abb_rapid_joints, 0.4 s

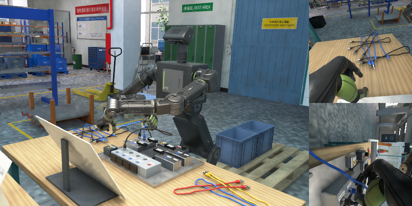R joints 30 42 -66 137 38 -48 -51, 310 15 98, 64 33 -69, -44 90 2, 0, tips 18 35 107, 19 52 108, 7 45 63, -10 43 56, -22 42 51. L joints 73 7 -75 51 112 -72 -31, 500 -74 120, -47 -12 -87, -26 97 0, 15, tips 15 -26 124, 15 -69 126, 6 -43 74, -10 -40 66, -22 -38 59. Torso joints 453. Base. Camera 1358 1113 612, -69 -69 -23, -71 70 3
T_ROB_R: MoveAbsJ [30.1,41.8,-65.6,137.3,38.2,-48.1,-50.5], vmax, fine, tool0;
T_ROB_R: g_MoveTo 0.0;
T_ROB_R: Set_thumb [17.7,35.3,106.6];
T_ROB_R: Set_index [19.1,51.8,107.9];
T_ROB_R: Set_middle [6.7,45.0,62.7];
T_ROB_R: Set_ring [-9.8,43.3,55.8];
T_ROB_R: Set_little [-21.9,41.8,51.1];
T_ROB_L: MoveAbsJ [72.5,6.7,-75.3,50.6,112.0,-71.7,-31.0], vmax, fine, tool0;
T_ROB_L: g_MoveTo 14.9;
T_ROB_L: Set_thumb [14.7,-26.0,124.3];
T_ROB_L: Set_index [15.3,-68.7,125.9];
T_ROB_L: Set_middle [6.3,-43.2,73.7];
T_ROB_L: Set_ring [-9.9,-40.4,66.1];
T_ROB_L: Set_little [-21.6,-38.4,59.0];
Set_torso [452.9];
Set_base [0.0,0.0,0.0];

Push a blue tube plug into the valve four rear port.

T_ROB_R: MoveAbsJ [29.8,42.1,-65.8,137.0,37.7,-46.9,-51.3], vmax, fine, tool0;
T_ROB_R: g_MoveTo 6.5;
T_ROB_R: Set_thumb [17.7,32.3,106.4];
T_ROB_R: Set_index [18.2,62.7,108.2];
T_ROB_R: Set_middle [5.7,45.0,71.1];
T_ROB_R: Set_ring [-10.0,40.7,63.3];
T_ROB_R: Set_little [-21.0,39.6,58.3];
T_ROB_L: MoveAbsJ [72.5,6.7,-75.3,50.5,112.1,-71.7,-31.1], vmax, fine, tool0;
T_ROB_L: Set_thumb [14.6,-25.5,124.5];
T_ROB_L: Set_index [15.6,-67.9,125.7];
T_ROB_L: Set_middle [6.2,-43.2,73.8];
T_ROB_L: Set_ring [-9.9,-40.6,66.2];
T_ROB_L: Set_little [-21.1,-38.6,58.2];
Set_base [0.2,-0.1,0.0];
